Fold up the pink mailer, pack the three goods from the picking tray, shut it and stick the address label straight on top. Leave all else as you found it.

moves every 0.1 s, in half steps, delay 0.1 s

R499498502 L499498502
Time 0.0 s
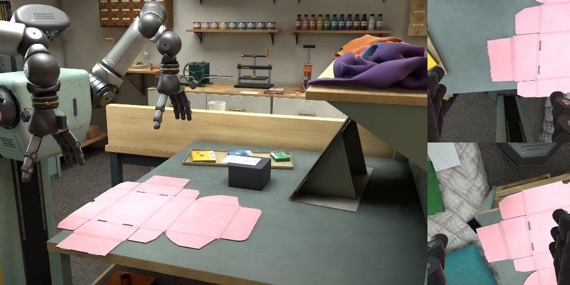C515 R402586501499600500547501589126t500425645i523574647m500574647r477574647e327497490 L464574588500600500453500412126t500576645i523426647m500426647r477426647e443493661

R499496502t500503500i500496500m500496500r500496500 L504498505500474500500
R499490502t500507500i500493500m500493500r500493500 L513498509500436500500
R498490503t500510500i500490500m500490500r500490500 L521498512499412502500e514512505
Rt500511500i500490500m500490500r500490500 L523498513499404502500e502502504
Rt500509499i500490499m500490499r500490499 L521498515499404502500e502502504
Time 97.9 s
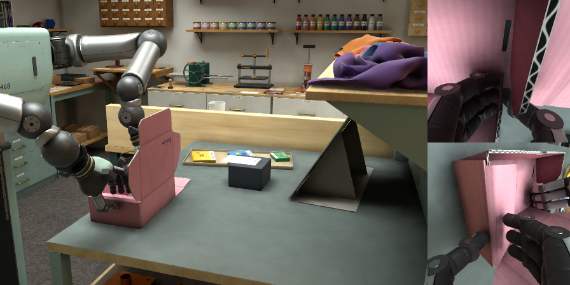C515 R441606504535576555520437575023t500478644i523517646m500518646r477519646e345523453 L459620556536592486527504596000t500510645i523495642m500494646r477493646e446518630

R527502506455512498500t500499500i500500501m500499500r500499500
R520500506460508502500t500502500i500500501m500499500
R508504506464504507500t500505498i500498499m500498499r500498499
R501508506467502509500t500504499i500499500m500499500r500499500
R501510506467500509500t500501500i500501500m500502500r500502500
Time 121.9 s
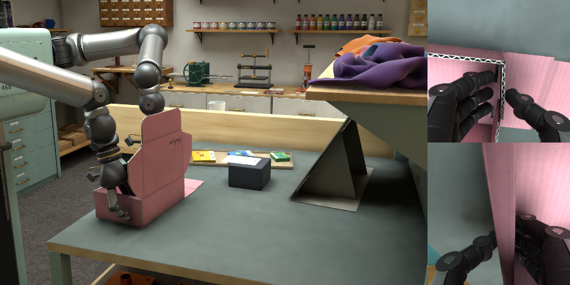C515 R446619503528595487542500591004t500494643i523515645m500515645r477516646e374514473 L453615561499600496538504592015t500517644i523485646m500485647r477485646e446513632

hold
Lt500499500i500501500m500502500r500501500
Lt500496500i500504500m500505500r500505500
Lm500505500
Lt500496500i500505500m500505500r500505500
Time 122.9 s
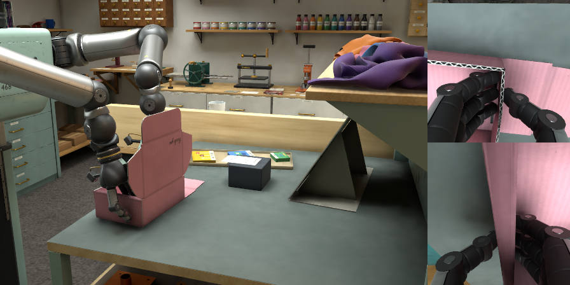C515 R446619503528595487542500591004t500494643i523515645m500515645r477516646e374514473 L453615561498600496538504592000t500511645i523493647m500494647r477494647e446513632

Lt500492496i500503498m500504497r500503498
Rt500518490i500489496m500490497 Lt500487493i500506496m500507496r500505497
Lt500486493i500507497r500506497
Li500508497m500508496r500507497
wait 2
L500506500i500507497m500508497
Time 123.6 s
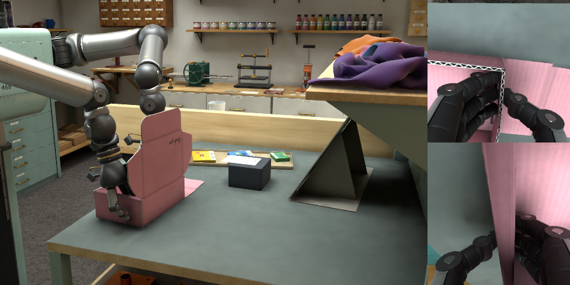C515 R446619503528595487542500591004t500494643i523515645m500515646r477516646e374514473 L453615561498600496538504592000t500510644i523493646m500494646r477494646e446513632

L504514498
L503518499
L503526499
L503526499
Ri500488495r500486495
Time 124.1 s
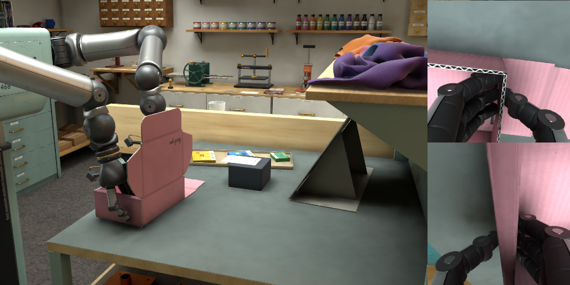C515 R446619503528595487542500591004t500494643i523515645m500515646r477515646e374514473 L454617560499600496538504592000t500509644i523494645m500494646r477494646e446515630

hold
hold
L498510503501502498500t500493497i500503499m500504498r500504498
L499508504t500499500i500501500m500501500r500501500
L499504504500502500500t500501500i500499500m500499500r500499500
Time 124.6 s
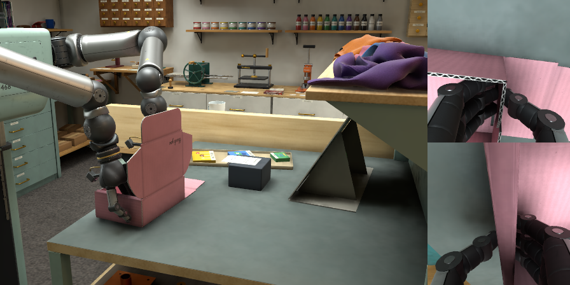C515 R446619503528595487542500591004t500494643i523515645m500515646r477515646e374514473 L454617560499600497539504592000t500510644i523494646m500494646r477493646e446515630

L499500504500502500500
L499496504500502500500t500501500m500499500r500498500
L499490502500504500500t500499500m500501500r500499500
L500464500t500503500i500498500m500497500r500497500
L498436499498500499500t500508500i500493500m500492500r500492500e495464504
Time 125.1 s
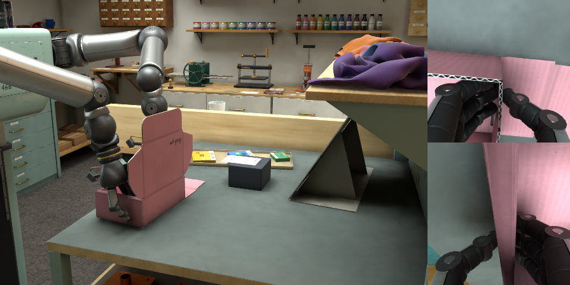C515 R446619503528595487542500591004t500494643i523515645m500515646r477515646e374514473 L454616561498600497541504591002t500512644i523491646m500492647r477492646e446513631

L498428499493502495500t500513500i500487500m500488500r500489500e495458518
L498434499485506490500t500514500i500486500m500486500r500487500e496464541
L498446499471514478500t500513500i500487500m500487500r500487500
L495456497456520472500t500512500i500488500m500487500r500487500
L475466480445524482500t500512500i500488500m500488500r500487500
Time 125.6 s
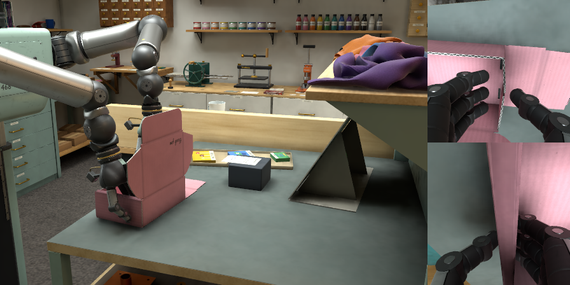C515 R446619503528595487542500591004t500494643i523515645m500515646r477515646e374514473 L455599559509598480548513587033t500527644i523476646m500476647r477477646e445505648

L452472464440526495500t500511500i500489500m500489500r500489500
L441476452437530503500t500507500
L440476449436530502500e484572586
L442478450436530502500e482574568
L442480450437530503500
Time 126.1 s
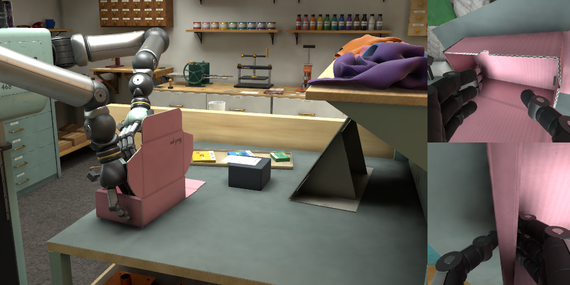C515 R446619503528595487542500591004t500494643i523515645m500515646r477515646e374514473 L442591548501571430567552553056t500538645i523464646m500464647r477464646e442521673

Rt500517490i500487494 L446492444439530504500
L455504438442528504500
L462520432444526503500
L467530429450524502500
L469530432463518501500e505576429
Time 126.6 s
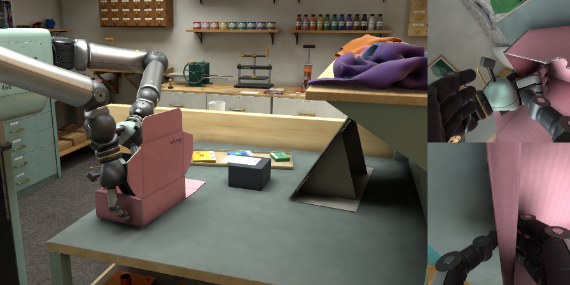C515 R446619503528595487542500591004t500494643i523515645m500515646r477515646e374514473 L429590531478526406572569502057t500538645i523464646m500464647r477464646e441545669

L469524440476510500500e503556432
L471516446e502536441
L473514450
L480512462
L486512474500500500500
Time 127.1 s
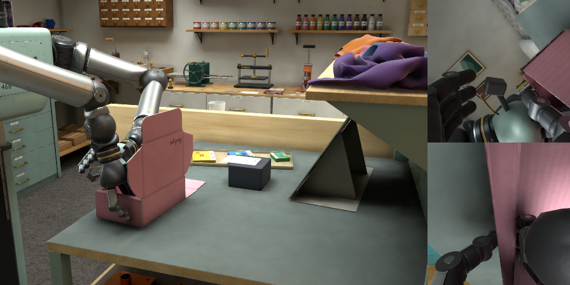C515 R446619503528595487542500591004t500494643i523515645m500515646r477515646e374514473 L422595516471512405571569487057t500538645i523464646m500464647r477464646e442554654

L493506485
hold
hold
Lt500501501
L497502501
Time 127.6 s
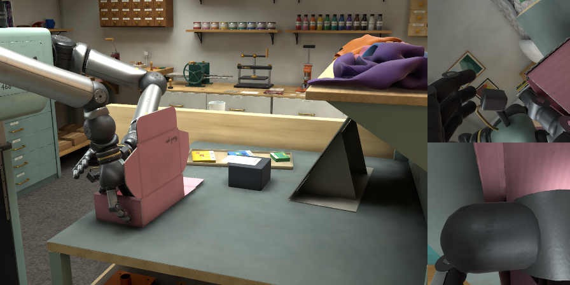C515 R446619503528595487542500591004t500493643i523514645m500515646r477515646e374514473 L421596513471512405572569487056t500537645i523464646m500464647r477464646e442555653

L497510501
L497518501
L496526502t500504500
L493532503
L493532503t500509501
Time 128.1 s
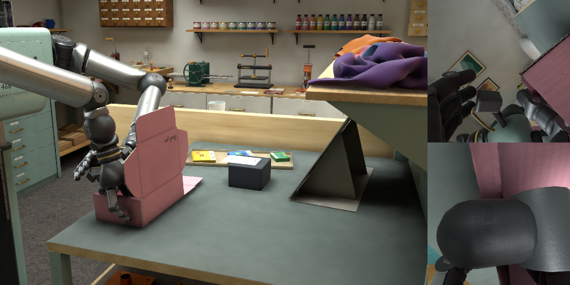C515 R446619503528595487542500591004t500493643i523514645m500515646r477515646e374514473 L422597513472511405573567486049t500530644i523464646m500464647r477464646e441556652

R498496499500500500500 Lt500512501
Lt500515502
Lt500518502
Lt500520502
Lt500521501
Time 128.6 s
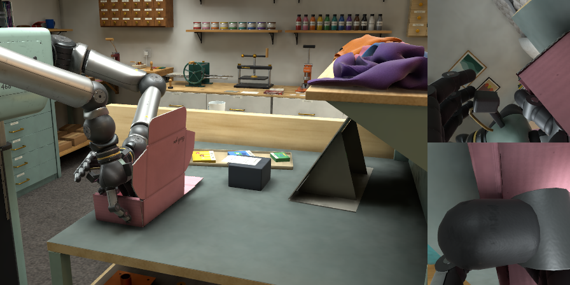C515 R446619503528595487542500591004t500493643i523514645m500515646r477515646e374514473 L422598513472511405573566486048t500529644i523464646m500464647r477464646e441557652

Lt500523501
Lt500524501
Lt500524500
R499496502t500514493i500490495m500493498r500490496 Lt500525500
R499500502t500510496i500492496m500496499r500492497 L493532503t500526500
R497502501t500508497i500493497m500497499r500493497 Lt500526500
Rt500507497i500495498m500498499r500494498 Lt500526499
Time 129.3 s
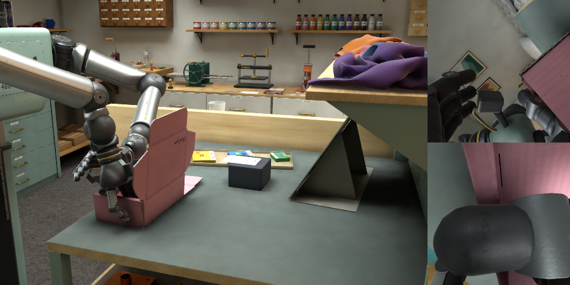C515 R446620503528595487542500591005t500492644i523514644m500515646r477515646e374515473 L422597513472510405574566486053t500535645i523464646m500464647r477464646e441557652

Rt500506497i500497498r500495498 Lt500526499
Ri500497499m500499500
R498496499t500507497m500498500 Lt500525499
hold
Ri500497499
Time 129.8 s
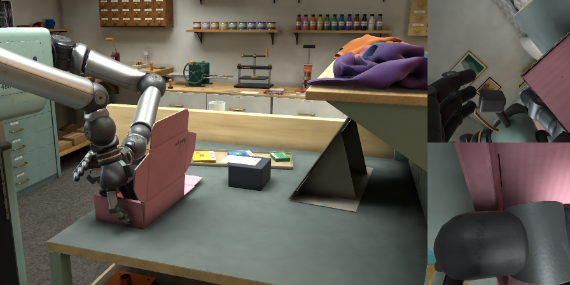C515 R446620503528595487542500591006t500492644i523515644m500515647r477515646e374515473 L422597513472510405574566485056t500537645i523464646m500464647r477464646e441557652

Lt500525498
R498494499t500504499i500498500m500499500r500497500
R498492499t500501500i500499500m500500499r500499500 L497536505
R498490499t500499500i500501500m500501500r500501500 L497538505t500525498
hold
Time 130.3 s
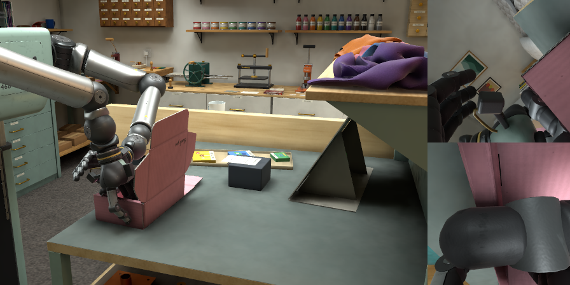C515 R446619504528595487542500591008t500490645i523515645m500516646r477516647e374515473 L421597513472510405574566485056t500538645i523464646m500464647r477464646e441557652

Rt500499499i500501499m500502500r500501499
Ri500502500r500501500
Rt500495500i500504500m500505500r500505500
Rt500490500i500507501r500505500 Lt500524498
R498500499m500503500
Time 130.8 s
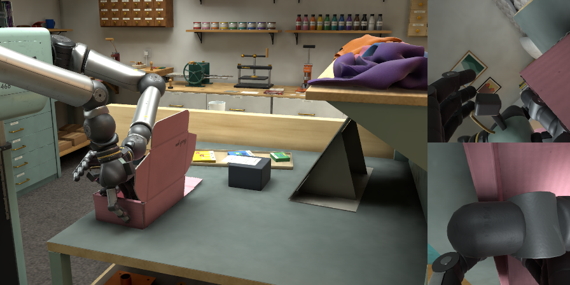C515 R446619504528595487542500591016t500486645i523519645m500520647r477520647e374514473 L422597513472510405574566485056t500537644i523464646m500464647r477464646e441557652

Ri500504501m500499500r500501500 Lt500524499
Rr500499500
Rt500498500i500500501r500498500
Ri500499501r500498500
Ri500498501
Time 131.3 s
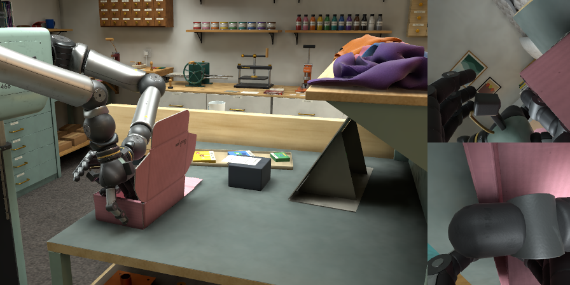C515 R446619504528595487542500591022t500479645i523523646m500519647r477520647e374514473 L422597513472510405574566485056t500537644i523464646m500464647r477464646e441557652

Ri500497500
R499502494i500497500
hold
hold
R499500497 Lt500523499
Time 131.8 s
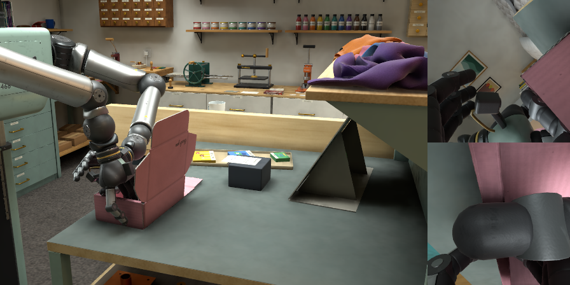C515 R446619503528595487542500591022t500479645i523520647m500519647r477519647e374515473 L422597513472510405574566485056t500537644i523464646m500464647r477464646e441557652

hold
Lt500523500
L495528504
L495514504
L496502502
L497492501t500519499
L500490500
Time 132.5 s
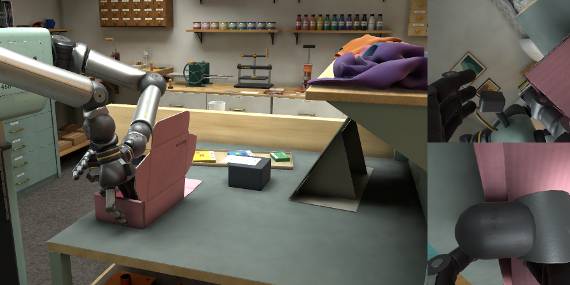C515 R446619503528595487542500591023t500479645i523520647m500519647r477520647e374515473 L421596513471512405573567487064t500545646i523464646m500464647r477464646e442555653

Lt500510499e502494497
Rr500499500 Lt500504499
L501502503t500500499
Lt500497500
Lt500495500
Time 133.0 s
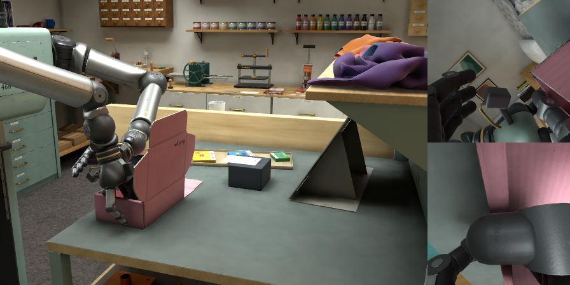C515 R446619503528595487542500591023t500479645i523520647m500520647r477520647e374514473 L421595513471512405572569487070t500551645i523464646m500464647r477464646e442554653

Lt500493500
Rr500498499 Lt500492500
Rr500499500 Lt500492500
Lt500493500
hold
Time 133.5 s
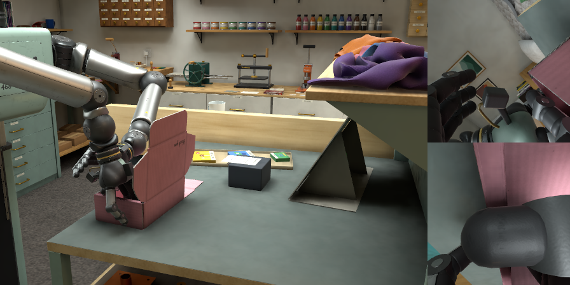C515 R446619503528595487542500591023t500479645i523520647m500519647r477519647e374514473 L421595513471512405571569487061t500542645i523464646m500464647r477464646e442554653

Rt500498500i500502500m500502500r500502500 L502496508
R499500504 L513492531
R501500506 L522486549500498500500
R503498507 L526484557500496500500
R503498507 L527482560505496503500t500497500i500502500m500503500r500503500
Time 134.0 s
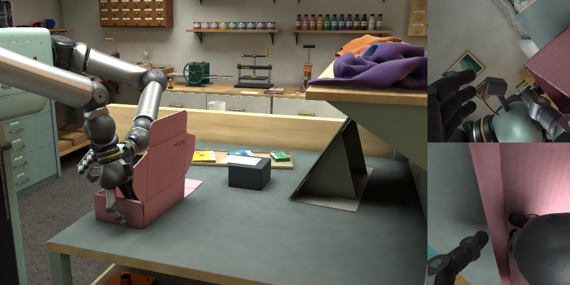C515 R446619503528595487542500591026t500478645i523521647m500521647r477521647e374514473 L425593520472512405572569488057t500539645i523464646m500464647r477464646e441552662

L527478567519494511500t500495500i500505500m500504500r500504500e497450561
R496490502 L528472572529490518500t500499500i500500501m500501500r500501500e495436564
R493464503 L528468572534488518500t500491499i500504500m500504500r500504500e490432564
R489442505503498502500 L532476573536488518500t500498500i500502500m500502500r500502500e487436554
R484430506510496510500 L547494573543486515500t500495500i500505500m500505500r500505500e488436543
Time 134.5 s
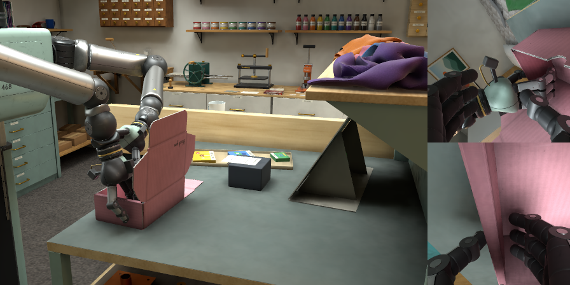C515 R446614504528595488541500591026t500477645i523521647m500521647r477521647e373511473 L433587539478530407563577510049t500534645i523466647m500467647r477467646e439536679

R483434518518494517500 L559510572548484511500t500495500i500505500m500505500r500505500
R487450544517494524500 L563516570549482510500i500505500m500505500r500505500
R493470563514498529500 L566516570549482510500t500495500i500505500m500505500r500505500
R500496575511498527500e556496563 L567516572549482510500t500498500i500501500m500501500r500501500
R504522568505498521500 L566520574543486512500t500491498i500504499m500504499r500504499
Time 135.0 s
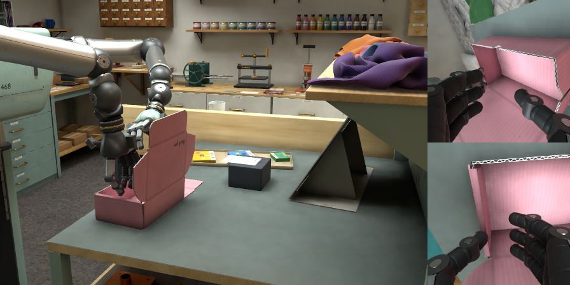C515 R443601515510600502539495592026t500477645i523521647m500521647r477521647e378505480 L450591559486565426550569552037t500528645i523473646m500474647r477474646e437522683

R506546548501500513500 L564524580526490518500t500498500i500502500m500502500r500502500e501478496
R505564528501500506500 L563530585513494523500t500496500i500505500m500505500r500505500
R502574511 L562532586507496525500t500497501i500507501r500507501
R500570500 L556538585507496522500i500504500m500505500r500504500
R497552498 L546550578504498515500t500496500i500505500m500505500r500505500
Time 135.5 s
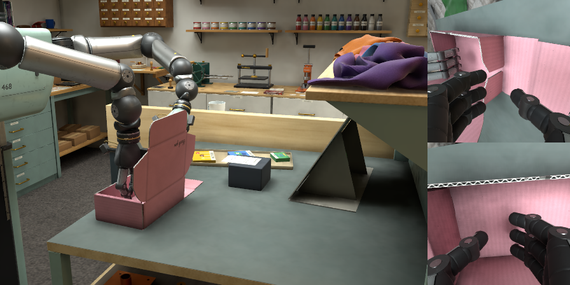C515 R445617525501600503538497592027t500477645i523521647m500521647r477521647e386516487 L468600582478575437533566567027t500523645i523479647m500478646r477479647e437522685

R498532499 L532560566502498508500t500495500i500505500m500505500r500504500
R497524498 L518570544t500496499i500503500m500502500r500502500
R496524499 L507564525t500487495i500507498m500506498r500507498
L503536507t500499500i500501500m500501500r500501500
Lt500496499i500503499m500502499r500503499
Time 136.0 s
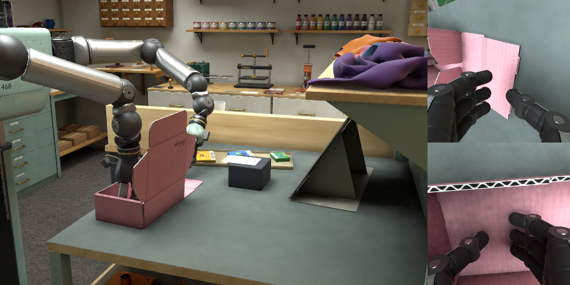C515 R445623524502600502538497592025t500478644i523521646m500521647r477521647e387518488 L474616595474574438528567568013t500514643i523485646m500484646r477485646e437528684

Rt500498502 Lt500504502i500498501m500499501r500498501
Rt500497502 L499498497
Rt500500501i500499500m500498500r500498500
Rt500503500i500497499m500497499r500497499 Lt500502501
L501498496
R496522499 L502498494
Rt500503500 L501498496
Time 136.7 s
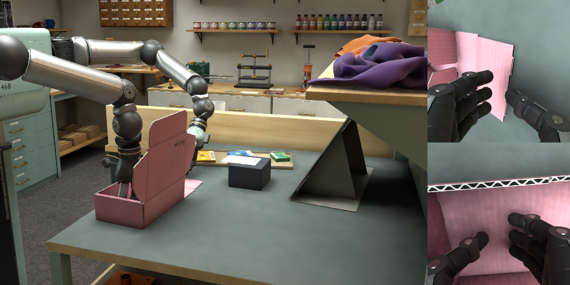C515 R445623524501600502539498592023t500479643i523519646m500520646r477519646e387518488 L475616594474574438528567569016t500517645i523484647m500484646r477484647e437528683

Rt500503500m500498500r500499500
hold
Rt500504500r500498500
R496524502 L502510501500502500500e505496489
R496528502 L502522504501504498500
L501524498
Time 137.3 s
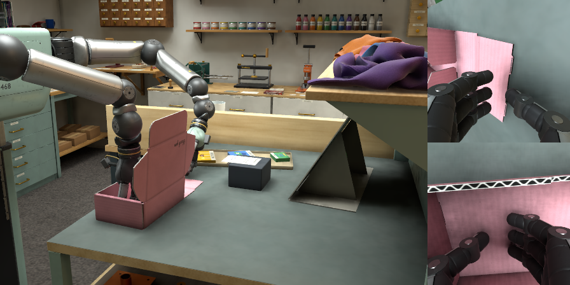C515 R445623524502600502539498592023t500479643i523519645m500519646r477518646e387518488 L475618595474574438529567568016t500517645i523484647m500484646r477484647e438527682

L498518492
L494508484
L491506477t500504502
L488506475t500505502
L488504475t500506502
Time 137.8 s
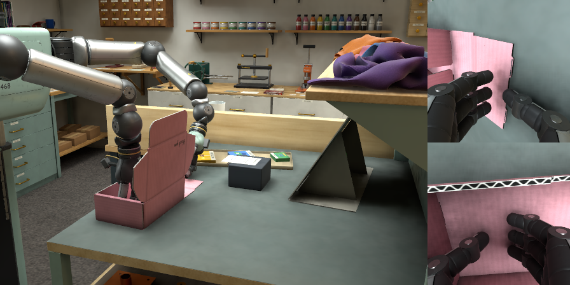C515 R445623524501600502539498592023t500479643i523519645m500519646r477517646e387519488 L474620591474575439530567569013t500514643i523484647m500484646r477484647e439529680

L489504478t500506503
Rt500503500r500501500 Lt500506503
L490506483
L490502483
Rt500504500 L491500484
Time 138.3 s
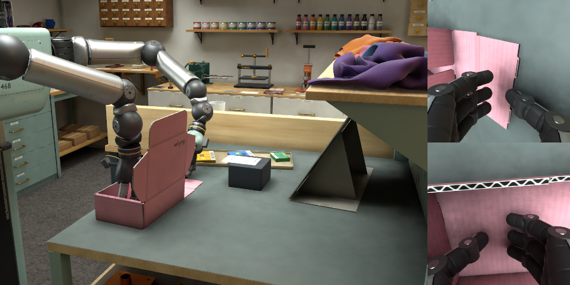C515 R445623524501600501539498592023t500478643i523518645m500518645r477517646e387519488 L474619591475575439530566569017t500519645i523484647m500484646r477484647e439528680

Rt500505500i500499500r500499500 L491498484
Rt500506500m500498500 L491492484
R497528501 L491484484t500499501
L491474484
Rt500505500 L491466482t500493499
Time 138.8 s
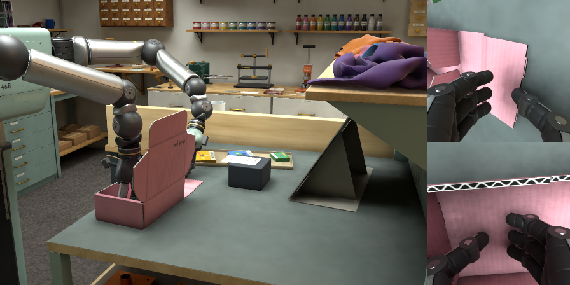C515 R445623524501600502539498592022t500479643i523518645m500519645r477517645e387519488 L473615589474575439530566569026t500527648i523484647m500484646r477484647e439527680

L488464475t500489498
Rt500503500m500499500r500501500 L485464468t500487497
Ri500501501 L482468459t500484496
Rt500502501 L478472451i500498500m500498500r500498500
Rm500502501r500502501 L481468458t500487496i500495500m500495500r500495500
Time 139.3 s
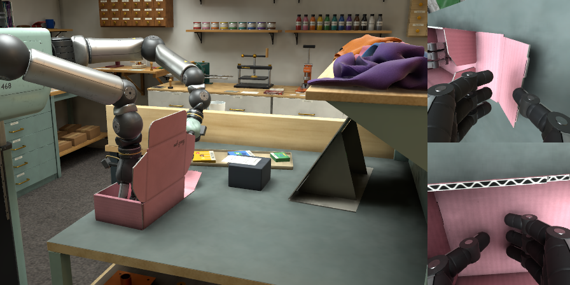C515 R445623524501600501538498592018t500480642i523515645m500516645r477516645e387519488 L471605585475576440530565570022t500524646i523484647m500484647r477484647e439523681

L486466474t500491496r500495500
Rt500500501i500503501r500503501 L503490509t500499498
Rt500500502r500502501 L518518544t500505501e493502514
Rt500499502 L521542554t500507502e494506508
L519548542t500506502e497514501
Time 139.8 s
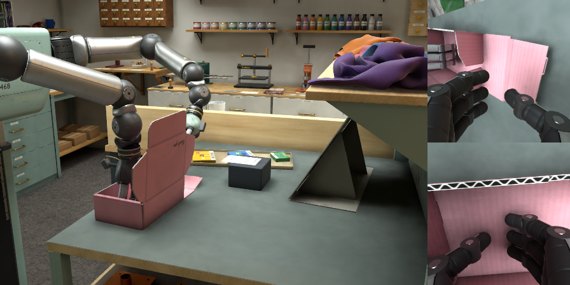C515 R445623524502600502539497592018t500481642i523516645m500517645r477517645e387519488 L473606588474575439530567568022t500519644i523479647m500479647r477479647e438523682

L513556531t500504501
L508560520
L503542509
L502514501t500501500
hold
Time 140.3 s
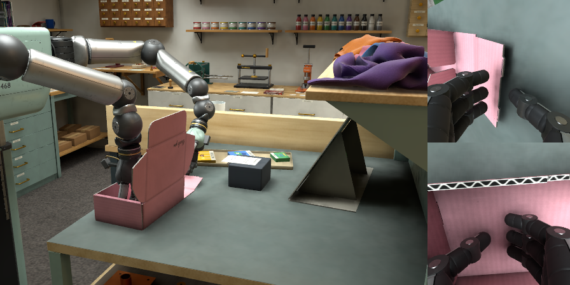C515 R445623524501600502538498592018t500481642i523516645m500517645r477517645e387518488 L475617594474574439530567568026t500522645i523479647m500479647r477479647e438527681

L498500499
hold
hold
L501500498
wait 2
L496506488
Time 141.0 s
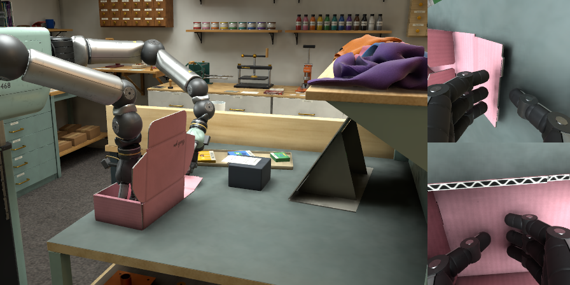C515 R445623524501600502538498592018t500481642i523516645m500517645r477517645e387518488 L475617594474574439530567568026t500523645i523479647m500479647r477479647e438527682

L493508475
L490506472
L489502473
L490498479
L494492484t500499500i500502500m500502500r500502500
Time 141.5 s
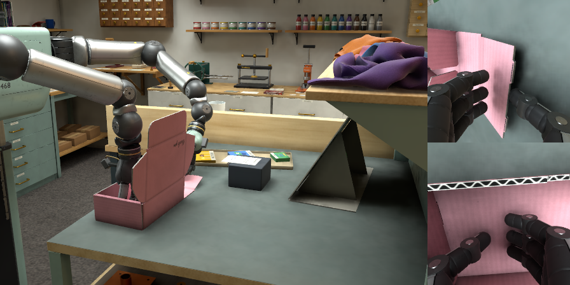C515 R445623524501600502538498592018t500481642i523516645m500517645r477517645e387518488 L472618588474575439530567568025t500522645i523479647m500479647r477479647e439529679

L498492489499500502500t500496500i500505500m500505500r500505500
L498494492r500505500
L497498493499500502500t500495500i500505500m500505500r500505500
L497498493497500501500t500495500i500505500m500505500r500505500
L499498494497500501500t500501500i500505500m500505500r500505500
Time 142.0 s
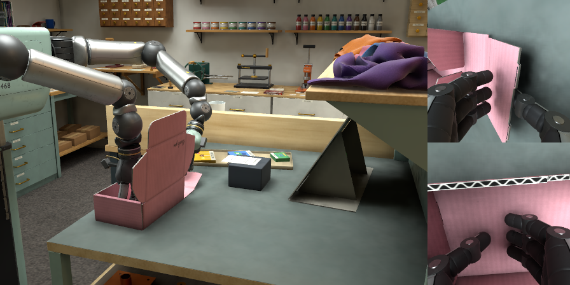C515 R445623524501600502538498592018t500481642i523516645m500517645r477517645e387518488 L472617586473573438529568567015t500518645i523485647m500485647r477485647e440529679

L499496494t500501500i500505500m500505500r500505500
L497496493497500501500t500502500i500505500m500505500r500505500
L497498493i500505500m500505500r500505500
Li500505500m500505500r500505500
L499494494503500499500i500505500m500505500r500505500
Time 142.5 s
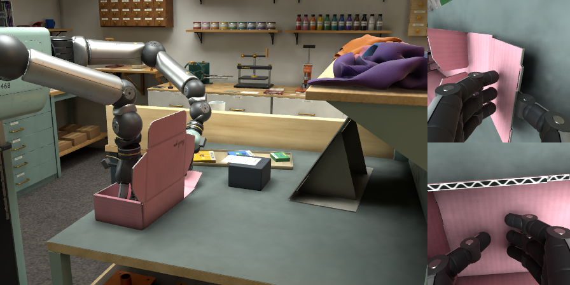C515 R445623524501600502538498592018t500481642i523516645m500517645r477517645e387518488 L471616585473572436529569566010t500519645i523492647m500492647r477492647e439529679

L494470484523500491500t500493498i500502499m500502499r500502499
L490446469543500483500t500485494i500506497m500505497r500506497e521428451
L483438457550500481500t500477489i500509494m500509494r500509494
L481442450547500481500t500478489i500510495m500509495r500510495
L480448448542500481500t500480490i500510495m500510495r500511495
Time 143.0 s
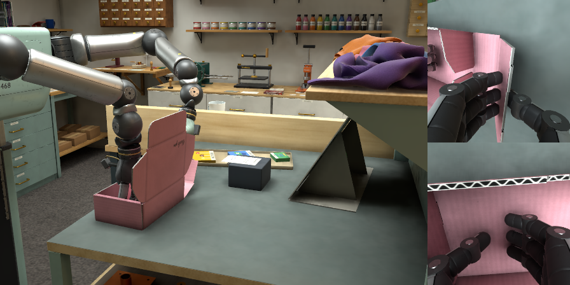C515 R445623524502600502538498592018t500481642i523516645m500517645r477517645e387518488 L468605577484592463536540584000t500512642i523497645m500496644r477496645e444514666

L480454445541500482500m500510496
L477462438537500484500i500511495
L475468434533500487500
L476478433528500488500t500482491e486464369
L476486435524500490500t500486494i500508496m500508496r500509496
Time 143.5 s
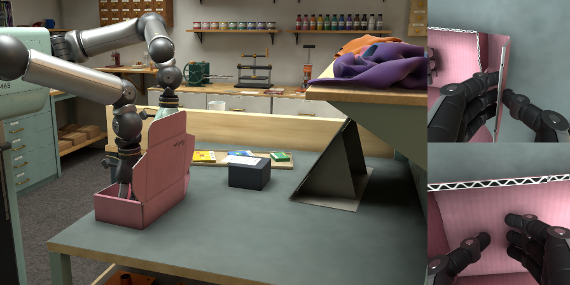C515 R445623524502600502539498592018t500481642i523516645m500517645r477517645e387519488 L462596563497600494539507592000t500511642i523496645m500496645r477496645e444501635

L485492458t500495499i500503499m500503499r500503499
L495496482504500498500t500501500i500500499m500500499r500500499
L502498497i500499500m500499500r500499500
L502494497t500501499
L500478493t500501500i500499500m500499500r500499500e491480492
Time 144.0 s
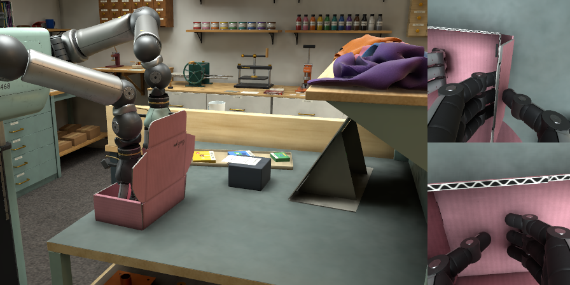C515 R445623524502600502539498592018t500481642i523517645m500517645r477517645e387519488 L459594557500600500539500592001t500513643i523495646m500495646r477494646e442499625

L497460491t500502500i500497500m500497500r500497500e484460489
L497452491t500508501i500491500m500491500r500491500e482460490
L497456493t500514502i500486501m500486501r500486501
Rm500502501r500502501 L498474496t500515502
Lt500509501i500491501m500492501r500492501
